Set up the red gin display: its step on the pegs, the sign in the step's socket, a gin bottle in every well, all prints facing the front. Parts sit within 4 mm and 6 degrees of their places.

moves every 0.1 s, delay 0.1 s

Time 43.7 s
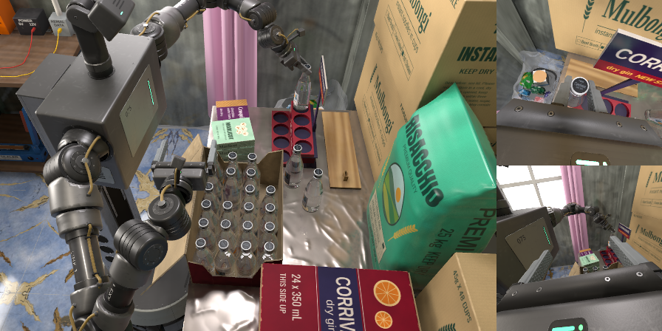C551 R467681415508507599599490492110e426723315 L563749573572569503504500400029e466689612

L498504499
L499504499
L499504499
L499504500
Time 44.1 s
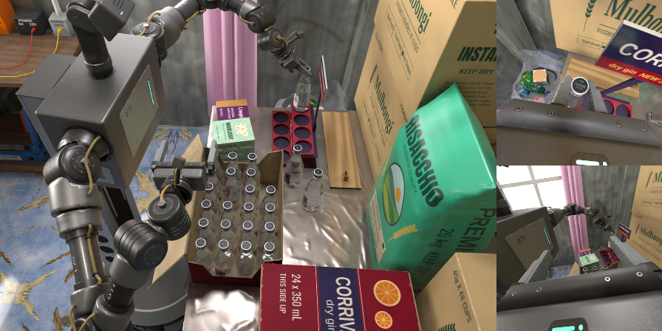C551 R467681415508507599599490492110e426723315 L562751573573568504506500400029e466690612

L499505500
L499504500
L499504499
L499502499
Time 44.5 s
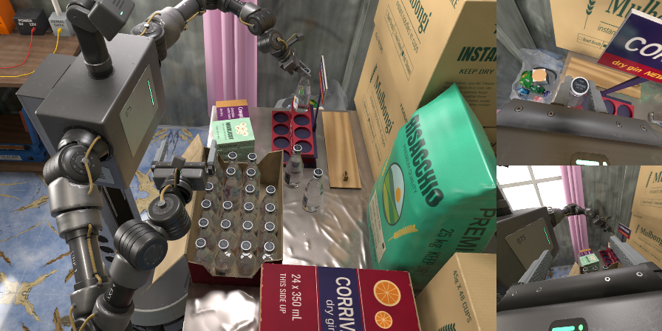C551 R467681415508507599599490492110e426723315 L562754573573568504506500400029e466691612

hold
hold
L500501500500500500525
hold
hold
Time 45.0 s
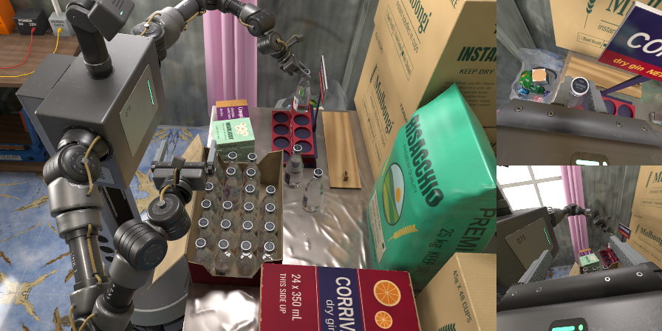C551 R467681415508507599599490492110e426722315 L562755573573568505506501400029e466691612

hold
hold
L499500500
L498497500
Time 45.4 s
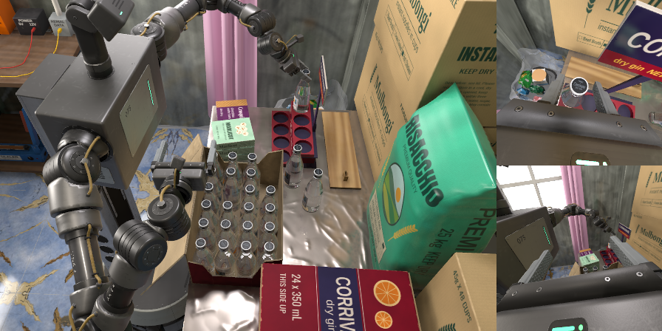C551 R467681415508507599599490492110e426723315 L562755573573568504506500400054e466691612

L495490499
L490481496500501499500
L481471488500505499500
L474468478500510500500
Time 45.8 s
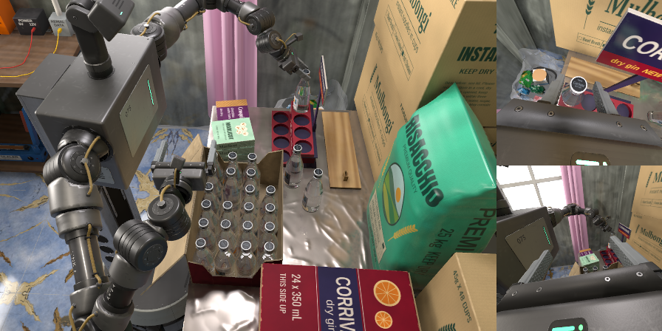C551 R467681415508507599599490492110e426723315 L561752572573568504505500400054e465690612

L471476464500516500500
L473490456500519500500
L476500453499521500500
L479504455499522500500
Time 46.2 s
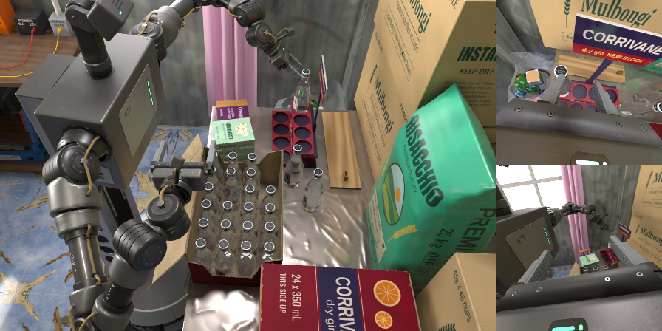C551 R467681415508507599599490492110e426723315 L551743561573568492488501401054e460689615

L480505457499523500500
L480505458499523500500
L480504460499523499500
L481504461499522499500
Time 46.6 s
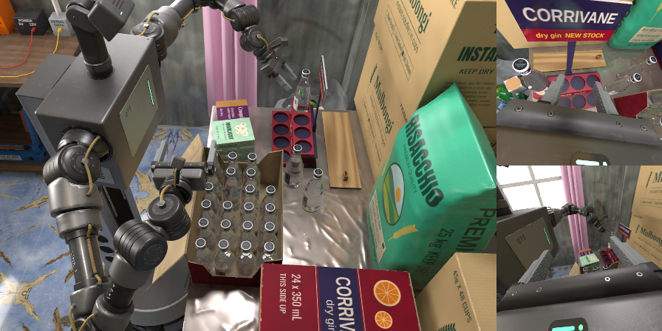C551 R467681415508507599599490492110e426723315 L543745545568567471461500408054e459690615

Re501500500 L481504462499522500500e505498498
L481504463499522500500
L482503464499522500500
L481504464499522500500
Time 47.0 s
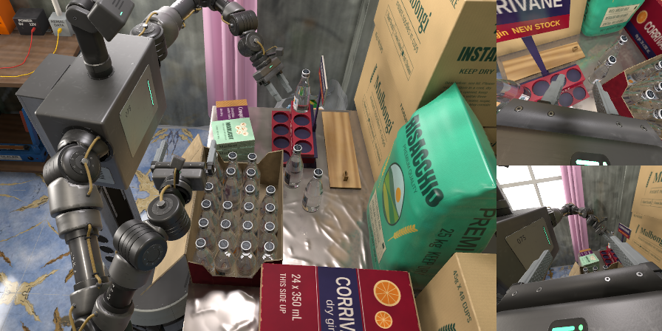C551 R467681415508507599599490492110e426723315 L536746530557567452436500423054e461689614

L480504464499522500500
L480504465499522500500
L480503464499522499500
L480504464499522499500
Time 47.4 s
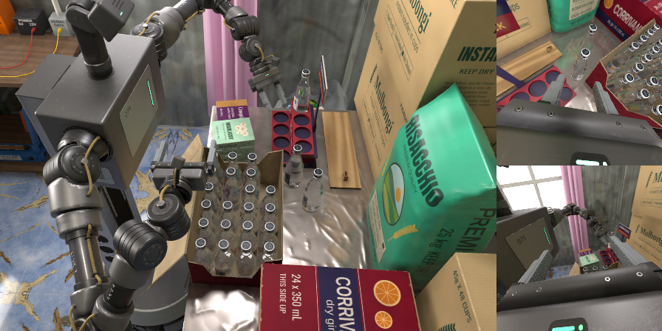C551 R467681415508507599599490492110e426723315 L528748517542566437417499444054e466690612

L479504464500522500500
L479504463500522500500
L478504462499522500500e530500481
L477506461499522500500
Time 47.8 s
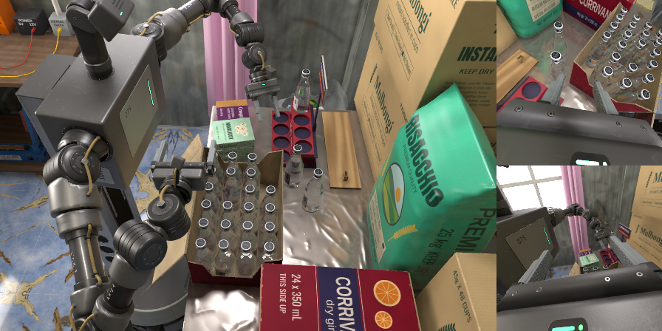C551 R467681415508507599599490492110e426723315 L521749503523566428405500470054e475691607

L476506459499522500500
L476510458499521500500
L480517463499519499500
L486523470500516499500
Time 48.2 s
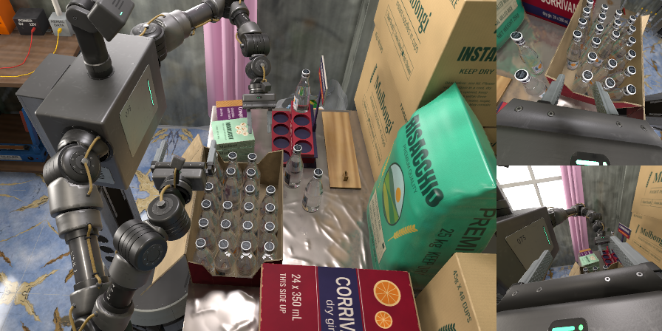C551 R467681415508507599599490492110e426723315 L512752488501565424400500498054e487692598

L492521482500510500500
L497515490500505500500
hold
hold
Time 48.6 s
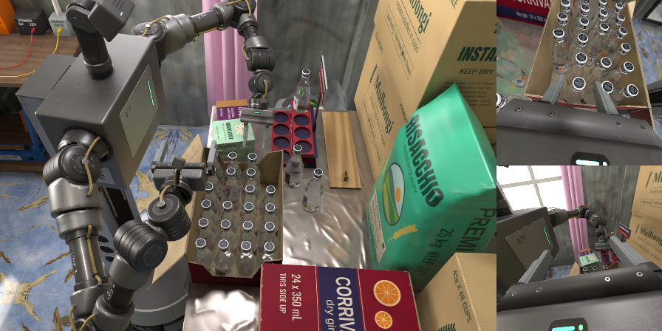C551 R467681414508507599599490492110e426723315 L508759480490564424401500513054e495697590

L499500501
hold
hold
L500500500
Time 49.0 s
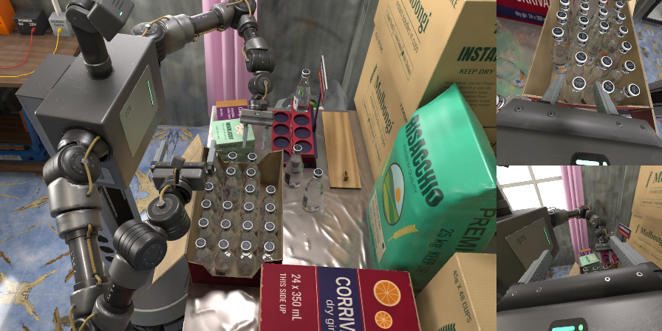C551 R467681414508507599599490492110e426723315 L508760479490565424401500513054e495697589

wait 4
L501501500
hold
hold
hold
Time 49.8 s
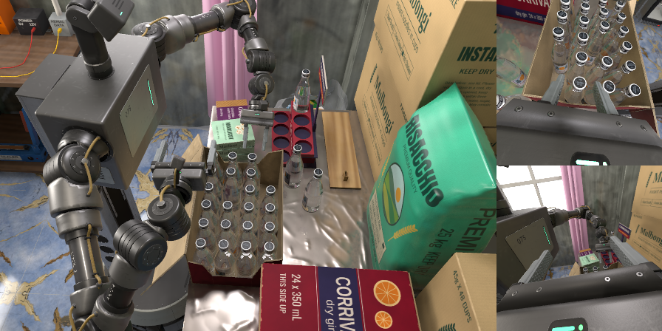C551 R467681415508507599599490492110e426723315 L508760479490565424401500513054e495697589

L499507498
L498515495500501500497
L497521492500501501500e507511490
L497522490e508509489
L498520490500500500495e507509490
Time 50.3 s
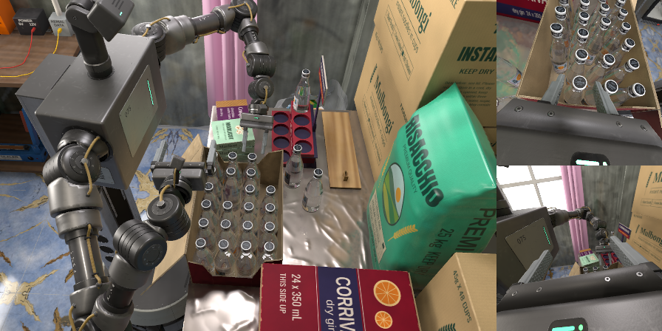C551 R467681415508507599599490492110e426723315 L507765478489564424401500514051e496700587

L498515492
L499508496
hold
L500500500
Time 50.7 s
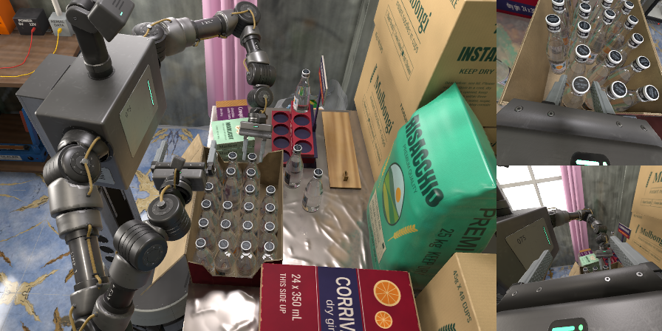C551 R467681414508507599599490492110e426723315 L507771475489564424401500514046e498703584

L500499500500500500460
L500499500500500500460
L500499500500500500468
hold
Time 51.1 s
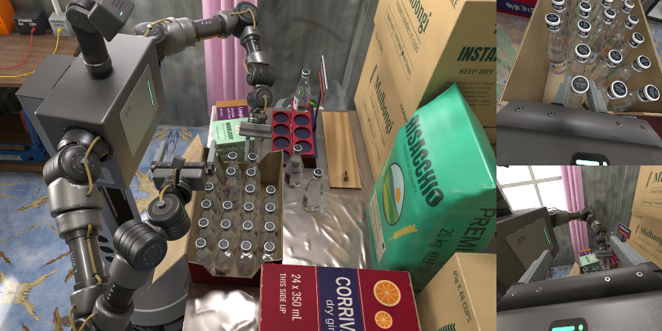C551 R467681415508507599599490492110e426723315 L507771475489564424401500514029e498703584

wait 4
L500491500
L500480500
L501462499499498500500
L500449500499495500500
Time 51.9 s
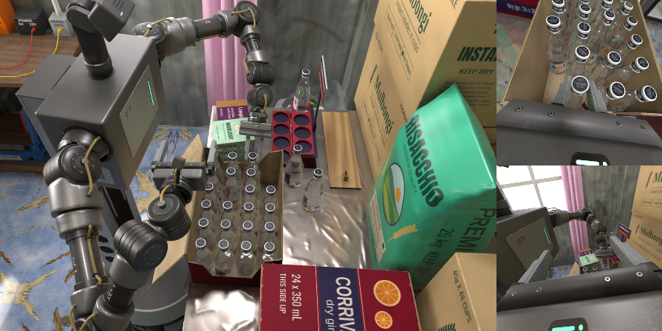C551 R467681415508507599599490492110e426723315 L507768475489565424401500514029e498701584

L500440500499490500500
L500436501500487500500
Re500500500 L501436501500484500500e493463508
L502435500500483500500e494458506
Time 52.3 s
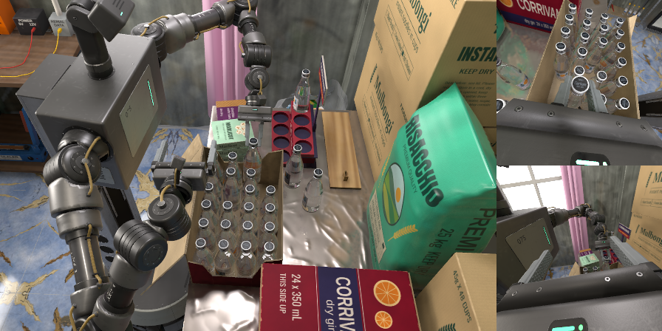C551 R467681415508507599599490492110e426723315 L507748475497564424400500503029e496692588

L503437501500481500500e495458501
L505438503499480500500e493458501
L514444512499479500500e488461503
L524454521499479500500e483469509
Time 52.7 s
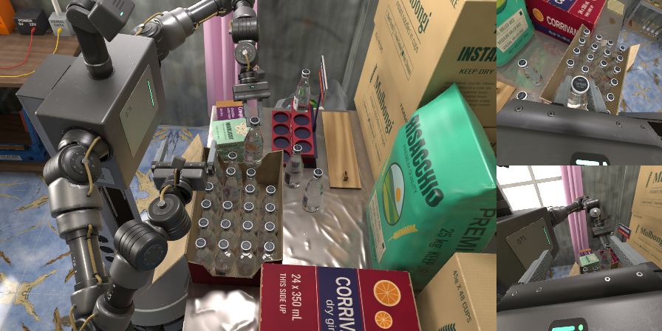C551 R467681414508507599599490492110e426723315 L508725476515565425402500480029e494676590

L535471531500479500500
L540489536500479500500
L543503539500478500500
L542510538500479500500
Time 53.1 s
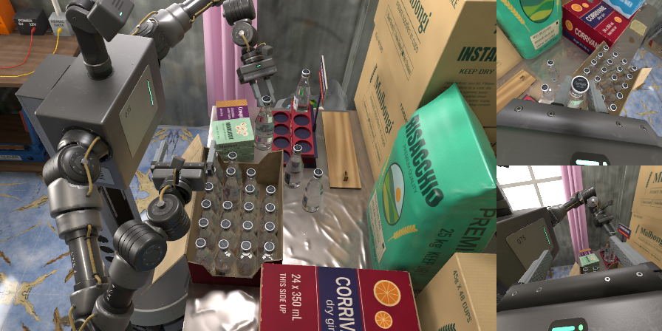C551 R467681414508507599599490492110e426723315 L519713485535565432411500454029e488668594

L540513538500479500500
L538514538500479500500
L537515541500478499500e491507509
L535515543500479499500
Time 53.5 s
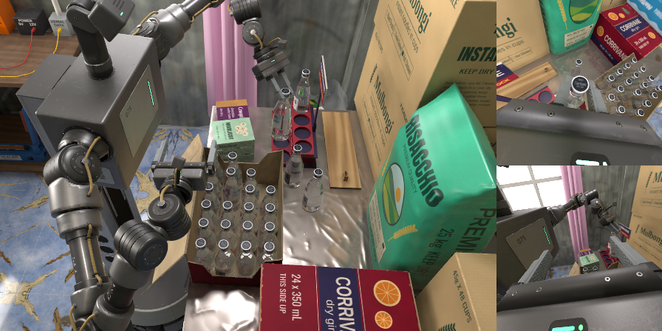C551 R467681415508507599599490492110e426723315 L535717499552565444427499432029e484673598

L532517546500479500500
L529519548500479500500
L525522552500478500500
L521522554501478499500
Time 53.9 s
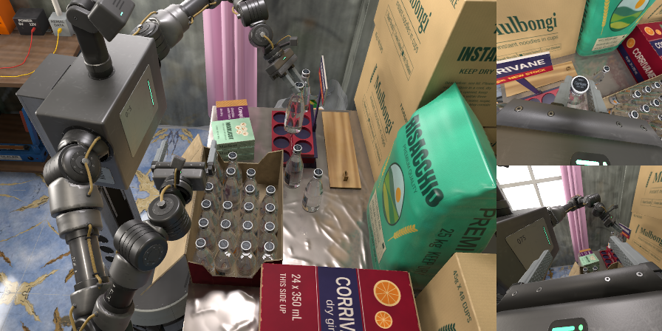C551 R467681415508507599599490492110e426723315 L548724516565565460448499415029e481677602

L514524557501479500500
L508525558500481500500
L499527558500482500500
L496528555500483500500
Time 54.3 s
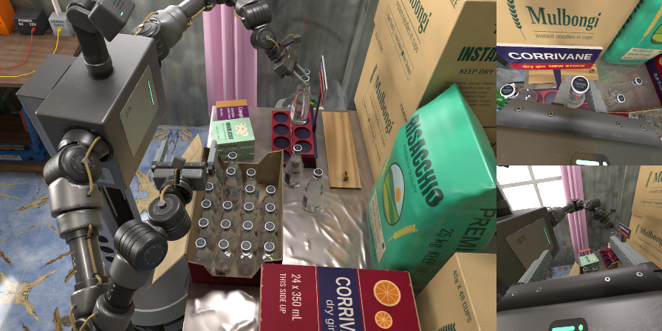C551 R467681415508507599599490492110e426723315 L555734537573565479473500404029e475682607

L504529541500487500500e487509509
L517527523500491500500
L522520508500495499500
L517513501
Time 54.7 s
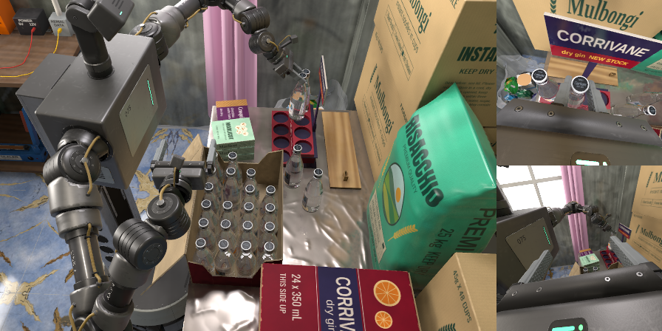C551 R467681415508507599599490492110e426723315 L557745554576565492491499400029e469687610

L508505499
hold
hold
hold
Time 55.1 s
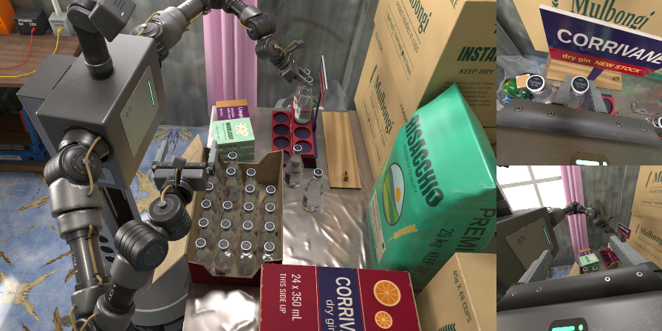C551 R467681415508507599599490492110e426723315 L562749554576565494493500400029e472688609

hold
hold
hold
L498497499
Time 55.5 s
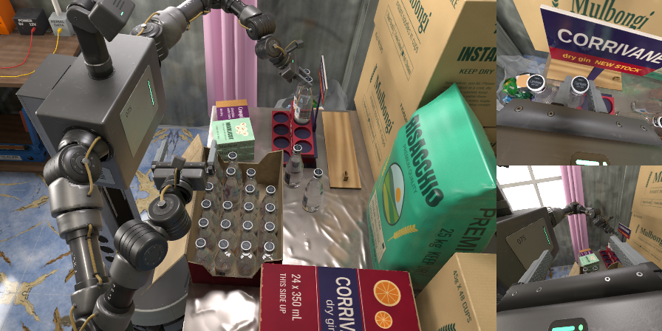C551 R467681415508507599599490492110e426723315 L562749554576565494492500400029e472688609

hold
L499497498
hold
hold
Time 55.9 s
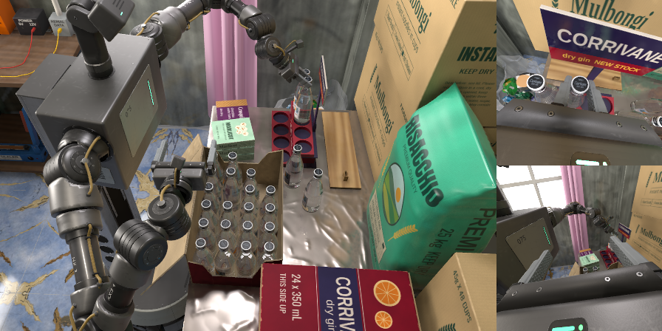C551 R467681415508507599599490492110e426723315 L561749554576565494492500400029e472688609

hold
hold
L499500501
L498502501500499499500
L498504501
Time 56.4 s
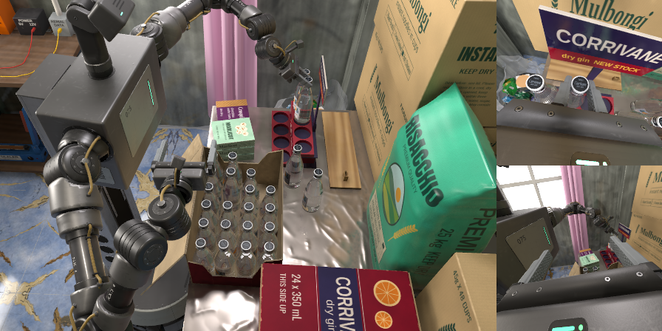C551 R467681415508507599599490492110e426723315 L562749554576565494492499400029e472688608

L498505501
L498505500
L498505500
L499504500
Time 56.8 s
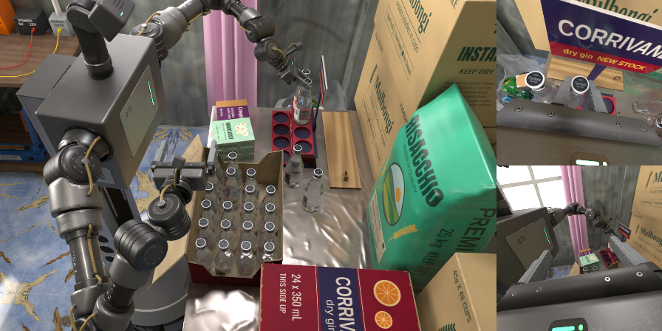C551 R467681415508507599599490492110e426723315 L561752554576564495493500400029e472689609

L500504500
L499505500
L499505499
hold
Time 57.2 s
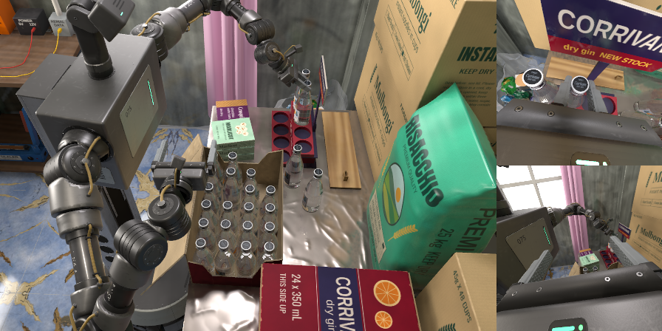C551 R467681415508507599599490492110e426723315 L561754554576564495493500400029e472690609

L499500500
L499500500
hold
L499500500501500500500
hold
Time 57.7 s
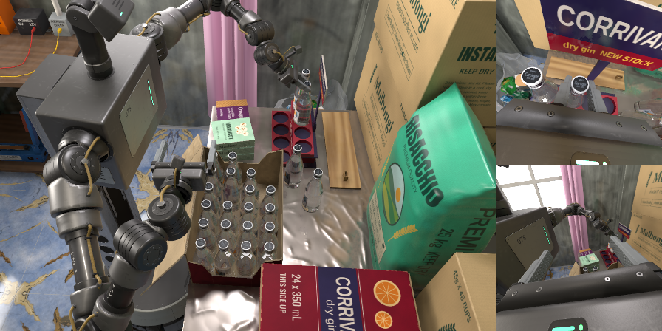C551 R467681415508507599599490492110e426723315 L561755554576564495493500400029e472690608

hold
L499499500500500500500
hold
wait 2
L500500500500500500525
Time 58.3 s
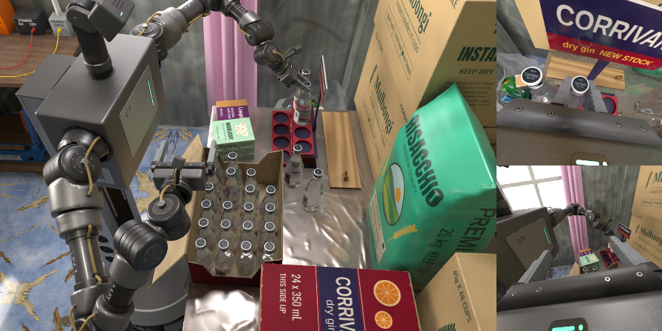C551 R467681415508507599599490492110e426723315 L561755554577564495493500400029e472690608

hold
hold
hold
hold
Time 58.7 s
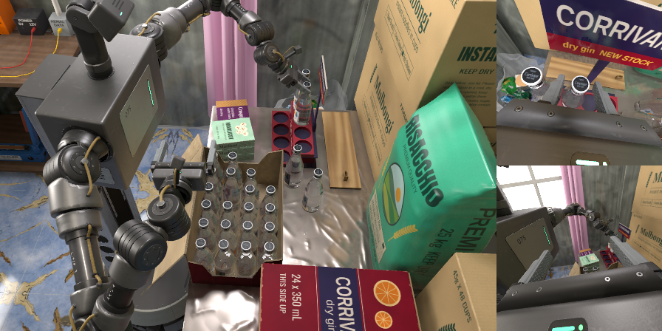C551 R467681415508507599599490492110e426723315 L561755554577564495493500400054e472690608

hold
L500498500
L500492500
L500483499
L498472491500501501500
L495465480500503501500
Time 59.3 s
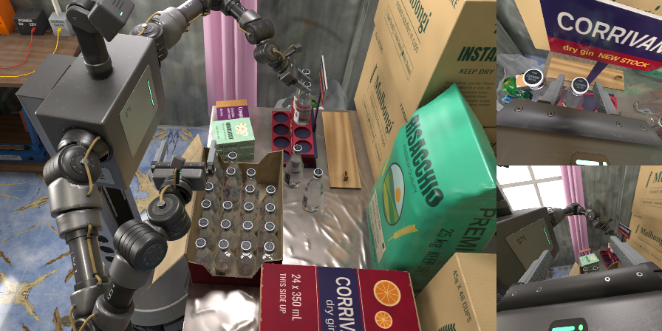C551 R467681415508507599599490492110e426723315 L561752554577564495493500400054e472689609

L490474463501506502500
L486489450502508503500
L484503440502510504500e538489473
L483509439501511505500e538489470
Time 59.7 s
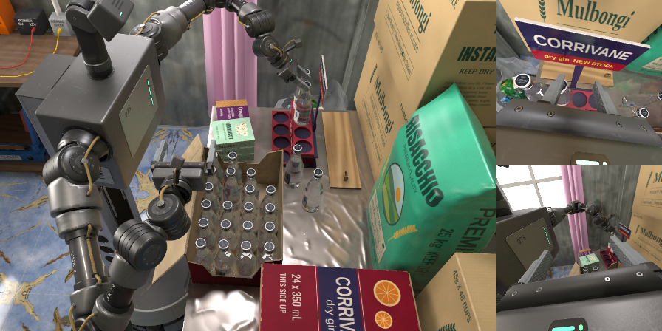C551 R467681415508507599599490492110e426723315 L558743542575566490487501401054e478685605

L483511439501512505500
L482511440501512505500
L482510439501512505500
L482511439502512505500
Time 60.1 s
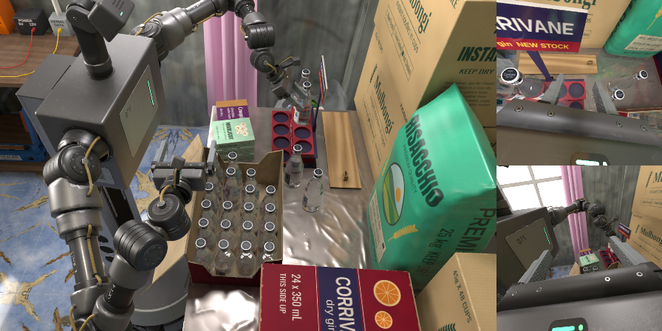C551 R467681415508507599599490492110e426723315 L551746520569570481472501404054e492682593

L483514440502511505500e534495453
L486516443501511505500
L493522456501508504500
L499526471500506503500
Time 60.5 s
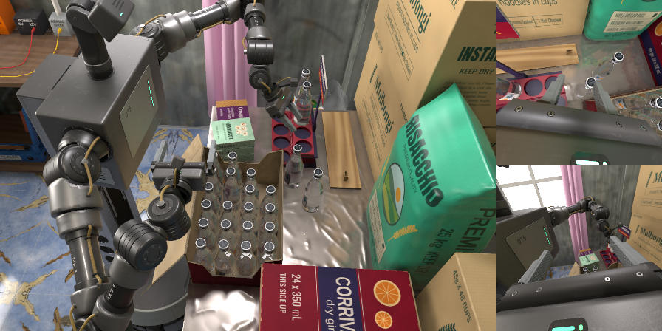C551 R467681414508507599599490492110e426723315 L545751497561575473458501409054e505680576

L503524485500504501500
L503517495
hold
L500502500
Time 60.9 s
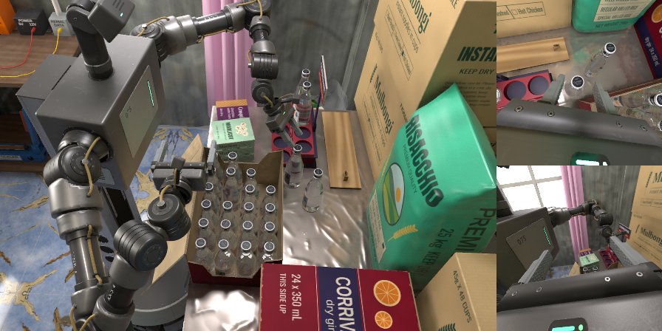C551 R467681415508507599599490492110e426723315 L545760489557577470453501412054e509687570

hold
hold
hold
hold
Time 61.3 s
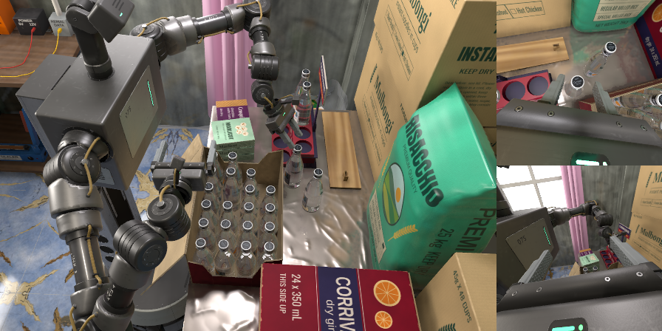C551 R467681414508507599599490492110e426723315 L545760489557576470453500412054e508687570

hold
L500500500
hold
hold
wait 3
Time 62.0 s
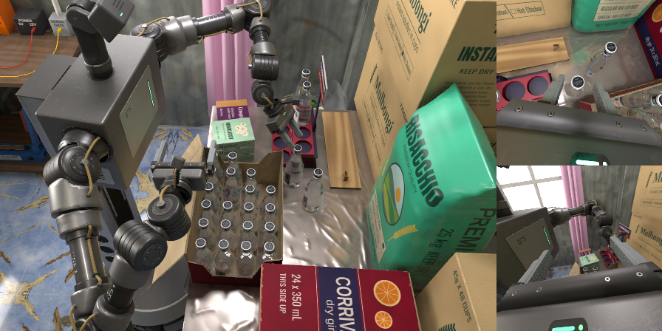C551 R467681415508507599599490492110e426723315 L545760489557576470453500412054e508687570

L500500501
hold
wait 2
L502509499500499501500
L504517498500499501497
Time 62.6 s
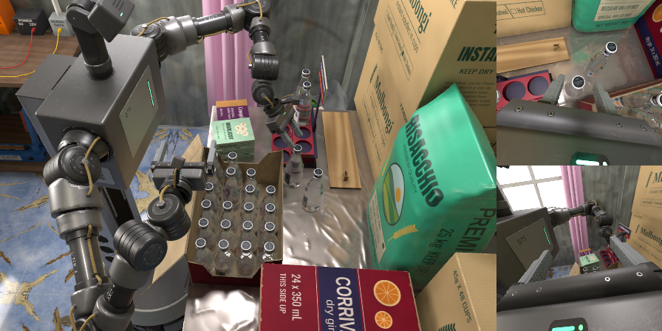C551 R467681415508507599599490492110e426723315 L545760489557576470453500412054e508687570

L505524497500498501500
L506524497500499500494
L506521497
L506516498
